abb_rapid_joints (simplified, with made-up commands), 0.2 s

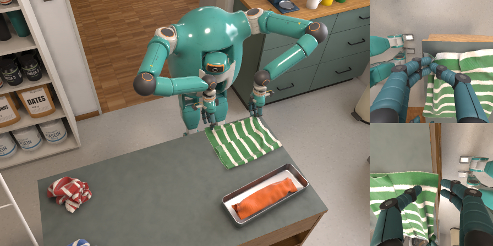R joints 91 55 -90 134 -110 76 102, 338 -121 894, 19 -1 -98, -98 1 -19, 37, tips 0 -28 145, 12 26 147, -12 26 147. L joints 106 53 -106 122 -91 60 88, 355 115 893, 2 0 -100, 100 -2 2, 0, tips 0 5 142, 12 -8 145, -12 -7 145. Torso joints 483. Base. Camera 1281 -576 2101, -62 22 -76, 34 94 -1
T_ROB_R: MoveAbsJ [91.1,55.5,-90.2,133.8,-110.3,76.1,101.9], v10, fine, tool0;
T_ROB_R: g_MoveTo 37.0;
T_ROB_R: Set_thumb [0.0,-27.9,145.1];
T_ROB_R: Set_index [11.5,26.3,147.0];
T_ROB_R: Set_middle [-11.5,26.2,146.7];
T_ROB_L: MoveAbsJ [106.3,52.7,-106.0,122.2,-90.5,60.0,87.6], v10, fine, tool0;
T_ROB_L: g_MoveTo 0.0;
T_ROB_L: Set_thumb [0.0,4.7,141.9];
T_ROB_L: Set_index [11.5,-8.1,145.0];
T_ROB_L: Set_middle [-11.5,-6.8,144.6];
Set_torso [482.7];
Set_base [0.0,0.0,0.0];

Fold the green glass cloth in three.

T_ROB_R: MoveAbsJ [90.1,55.2,-91.3,136.7,-116.4,77.4,106.1], v60, fine, tool0;
T_ROB_R: g_MoveTo 36.8;
T_ROB_R: Set_thumb [0.0,-28.3,145.0];
T_ROB_R: Set_index [11.5,26.2,147.1];
T_ROB_R: Set_middle [-11.5,26.4,146.8];
T_ROB_L: Set_thumb [0.0,-11.8,132.4];
T_ROB_L: Set_index [11.5,7.2,137.7];
T_ROB_L: Set_middle [-11.5,8.2,137.2];
